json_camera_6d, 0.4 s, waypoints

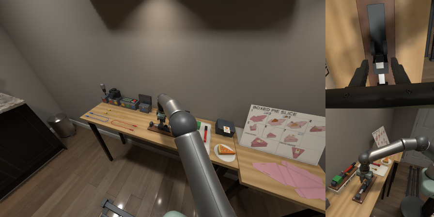R 1 116 852, 0 80 60, -35 56 -75, 42. Camera 688, 0 -80 -60
{"arm": {"position": [0.001, 0.116, 0.852], "rotation": [0.938, 0.209, -0.276, -0.346, 0.565, -0.749], "gripper": 0.042}}

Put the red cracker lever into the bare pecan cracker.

{"arm": {"position": [0.064, 0.103, 0.825], "rotation": [0.998, 0.038, -0.039, -0.054, 0.595, -0.802], "gripper": 0.042}}
